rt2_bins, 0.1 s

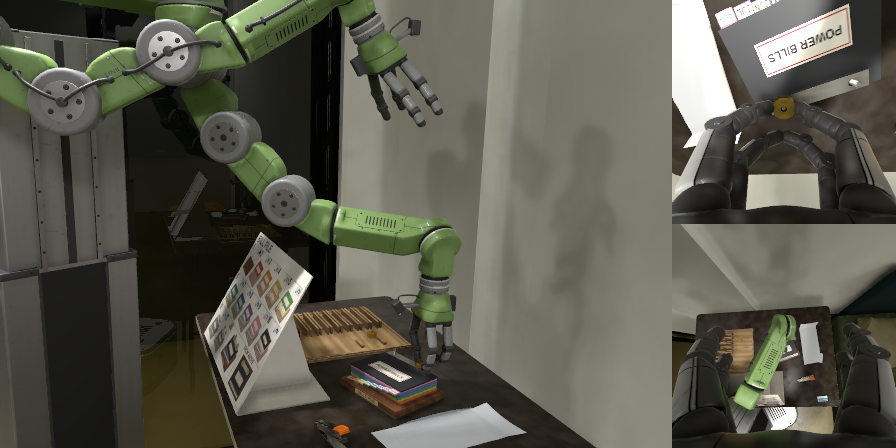R 465 405 579, 23 50 -83, 87 -48 -5, 126, tips 18 -74 147, 18 74 147, -18 74 147, -18 -74 147. L 488 484 77, 0 0 -100, -86 51 0, 19, tips 18 17 146, 18 -18 146, -18 -6 142, -18 5 142. Base. Camera 1086 -462 578, -66 72 -20, 73 68 2

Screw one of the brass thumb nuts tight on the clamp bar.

0 128 128 128 128 128 128 0 128 128 128 128 128 128 128 128 128 128 128 128 130 126 128 128 128 88 246 128 128 128 128 128 128 128 128 128 128 128 128 128 128 128
